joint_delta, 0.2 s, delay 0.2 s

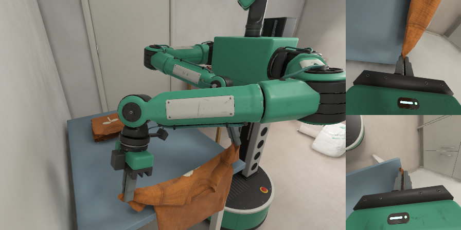R joints 92 -3 -99 103 78 -51 112, 391 257 81, 1 52 -86, 0 86 52, 4. L joints 92 31 -99 70 -104 77 -133, 788 265 79, 28 17 -94, -11 98 14, 4. Torso joints 531. Base. Camera 845 564 433, -47 -76 -44, -85 52 0

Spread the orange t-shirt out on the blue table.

R504553485563495483506497 L490459499501491495536498 B500500500
